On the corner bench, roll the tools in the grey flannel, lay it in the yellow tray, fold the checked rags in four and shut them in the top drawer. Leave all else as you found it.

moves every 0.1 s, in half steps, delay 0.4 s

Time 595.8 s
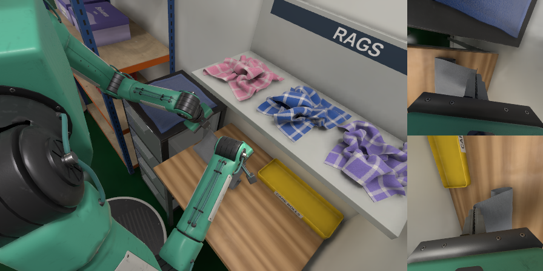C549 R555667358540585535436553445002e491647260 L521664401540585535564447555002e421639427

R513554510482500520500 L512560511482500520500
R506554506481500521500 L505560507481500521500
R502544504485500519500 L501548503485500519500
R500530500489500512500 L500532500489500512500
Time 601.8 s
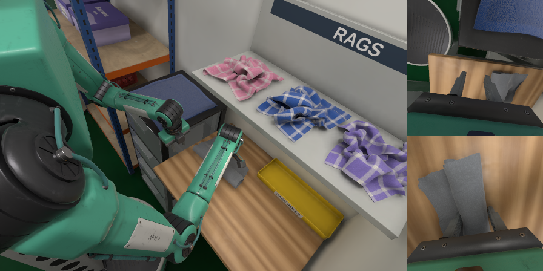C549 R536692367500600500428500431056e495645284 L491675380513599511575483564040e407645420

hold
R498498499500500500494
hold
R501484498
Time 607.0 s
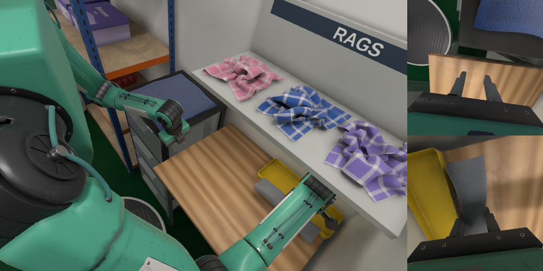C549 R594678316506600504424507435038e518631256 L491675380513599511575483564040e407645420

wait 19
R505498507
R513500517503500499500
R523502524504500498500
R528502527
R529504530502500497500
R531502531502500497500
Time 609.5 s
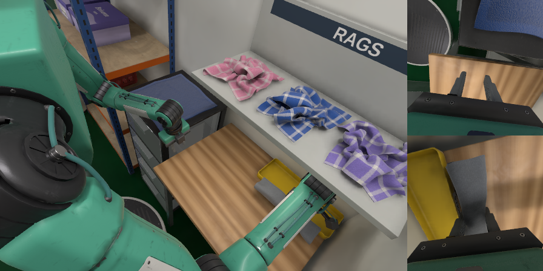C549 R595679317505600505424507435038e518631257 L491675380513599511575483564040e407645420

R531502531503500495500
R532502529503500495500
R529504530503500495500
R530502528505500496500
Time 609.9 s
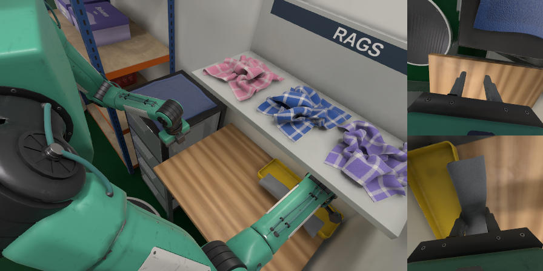C549 R600680322507600506425509435038e522629263 L491675380513599511575483564040e407645420

R530506528505500496500
R528510527503500495500
R525518525503500495500
R522522522503500495500
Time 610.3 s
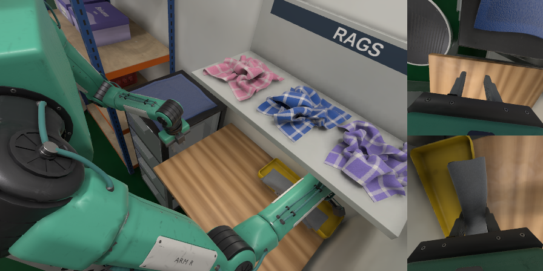C549 R607681329509599508425512435038e525626270 L491675380513599511575483564040e407645420

R522524522
R522520522502500497500
R519514520502500497500
R512510511
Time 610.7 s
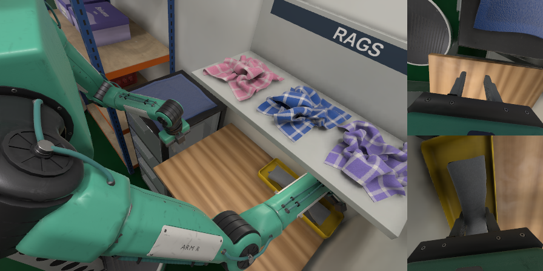C549 R614685335512599511425516435038e528622278 L491675380513599511575483564040e407645420

R506510506501500498500
R500510500
hold
hold
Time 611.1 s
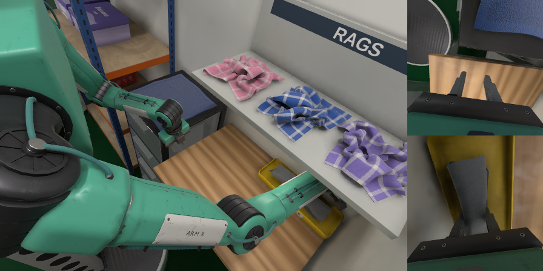C549 R619688339514598512426519436038e531618285 L491675380513599511575483564040e407645420

hold
hold
hold
R495504497499500502510
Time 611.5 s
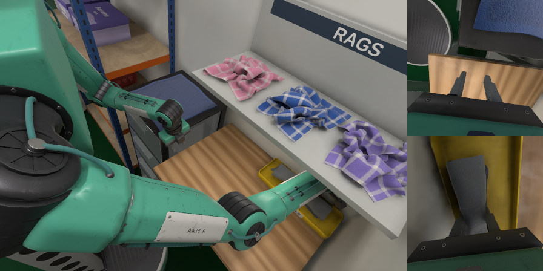C549 R620689340515598513426520436038e532617287 L491675380513599511575483564040e407645420

R495502497499500502508
R497496498499500502509
hold
R497490498
R493472496
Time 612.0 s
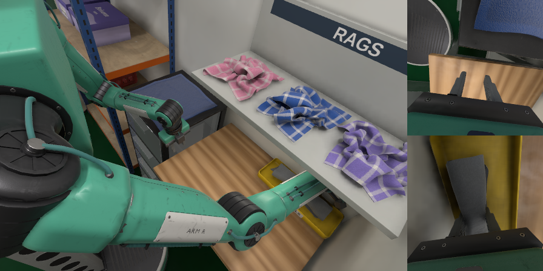C549 R619689340515598513426520436048e532617287 L491675380513599511575483564040e407645420

R491454492
R481440489501504498500
R467440488503506499500
R446458486504512500500e466542458
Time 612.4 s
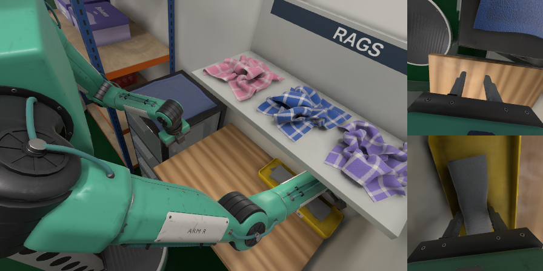C549 R619689340514598513426519436057e532617287 L491675380513599511575483564040e407645420

R425482483506520501500
R411496482508524502500
R411498482508524502500
R411498482508524502500
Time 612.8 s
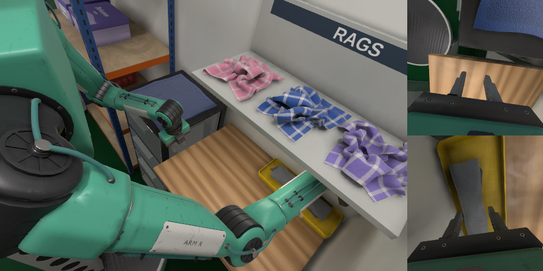C549 R616678338515598513425520437057e529621279 L491675380513599511575483564040e407645420

R411500482508524502497
R410500484508524502500
R410500481508524502500
R410498481508524502500e426538472
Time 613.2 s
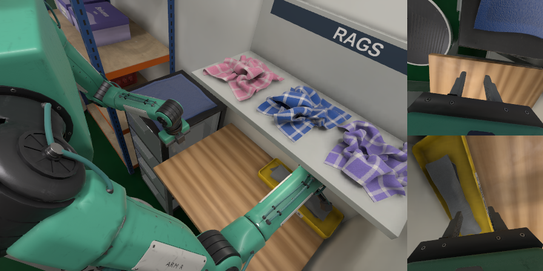C549 R602676335517597516417523449057e518633268 L491675380513599511575483564040e407645420

R411498482508524502500e423536477
R413498483509524500500
R413500483509524500497
R411500482508524502500
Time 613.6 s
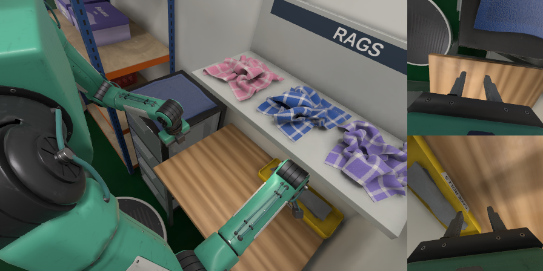C549 R582675330519596518409524467054e504641259 L491675380513599511575483564040e407645420

R411498482508524502500
R413498483508524502500e414516486
R415498484506522501500e413514488
R432498487504518500500e430508490
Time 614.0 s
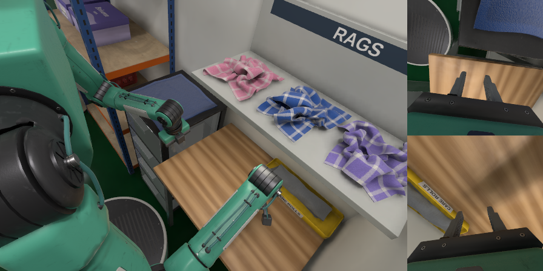C549 R564675327522595521404526486053e487648253 L491675380513599511575483564040e407645420

R453500490504512500500
R476500493502506501500
hold
hold
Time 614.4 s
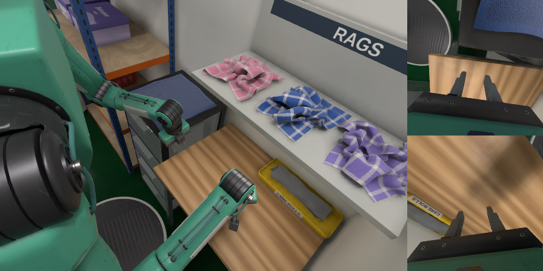C549 R546675323525594522403525504051e469652249 L491675380513599511575483564040e407645420

R497498501500500500500
R497498501 L494498499501500498503
L480496491506500494500
L463494484512500486500
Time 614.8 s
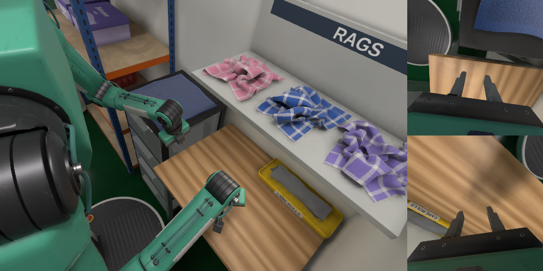C549 R540675321526594522404524510051e462652248 L491675380513599511575483564040e407645420

R498498499 L448492478518500480500
L438490472521500475505
L433488469522500473500
L431488468523500472503
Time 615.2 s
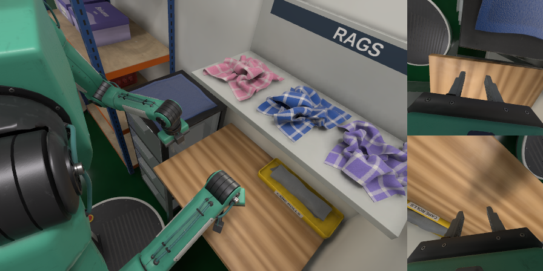C549 R540675322526594522404524510051e462652248 L490675379514598513574481564043e406645420

L431488468523500472500
L433486469522500473500
L445488476518500480500
L461492483512500486500
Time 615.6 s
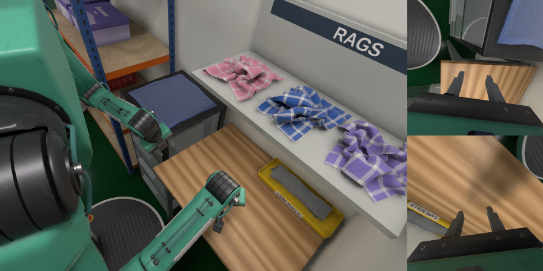C549 R539675322526594522404524510051e462652248 L478673374530592526569460560048e396646421

L480496491507500492500
hold
hold
hold
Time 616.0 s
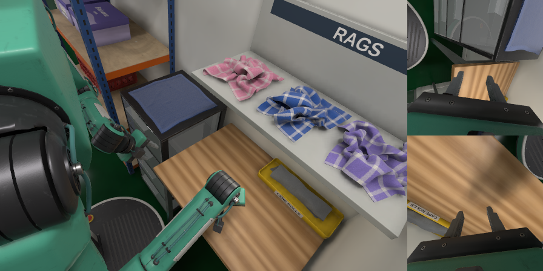C549 R540675322526594522404524510051e462652248 L466671368545581538561441553051e386647419

hold
hold
L498500503501498498500
L497506517504492493500
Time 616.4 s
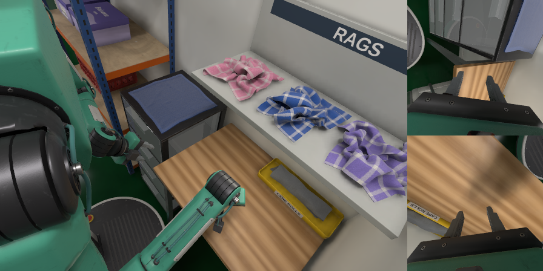C549 R540675322526594522403524510051e462652248 L462670367549577542558436550051e384647418

L495512534507484488500e469496498
L491518552510476483500e447496493
L482522568516472477500e429492492
L472524583521472471500e416484494
L459520592528474467500e405476493
L447516594533480466500e399470491
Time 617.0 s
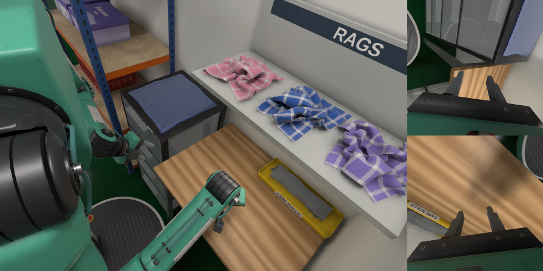C549 R540675322526594522403524510051e462652248 L462672370549574546552432552051e381646419

L437512591537488468500e397462492
L429506581540498470500e399454496
L427500569541506473500e405448497
L427498553538514478500e412446496
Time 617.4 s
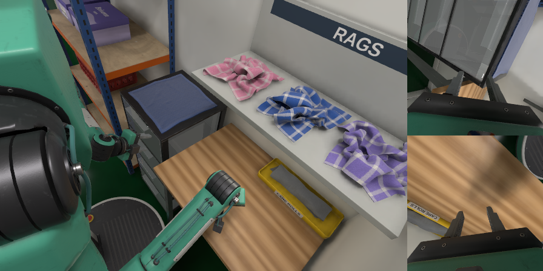C549 R540675322526594522403524510051e462652248 L457677387551556565527417549051e365643417

L431498537532520484500e422446500
L437500522526524490500e435450502
L446500511522524494500e448456503
L459500504517520498500e462464502
